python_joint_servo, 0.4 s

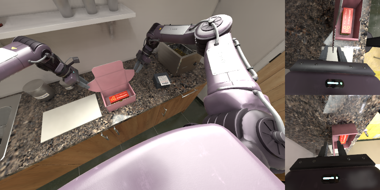R joints 107 36 -131 58 -45 58 -140, 636 -245 177, 0 57 -82, -100 0 0, 30. L joints 103 20 -114 58 -63 37 -135, 638 97 181, 0 -38 -93, -100 1 0, 30. Torso joints 838. Base. Camera 125 -34 629, 52 -27 -81, -45 -89 0
right.servo_j([1.867, 0.629, -2.293, 1.018, -0.784, 1.010, -2.445])
right.gripper.move(0.030)
left.servo_j([1.796, 0.353, -1.982, 1.020, -1.101, 0.638, -2.351])
left.gripper.move(0.030)
torso.move(0.838)
base.move(0.000, 0.000, 0.000)

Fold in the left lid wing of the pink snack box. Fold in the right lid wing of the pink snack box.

right.servo_j([1.778, 0.616, -2.235, 1.032, -0.723, 0.925, -2.408])
right.gripper.move(0.000)
left.servo_j([1.749, 0.339, -1.976, 1.015, -1.057, 0.602, -2.335])
left.gripper.move(0.000)
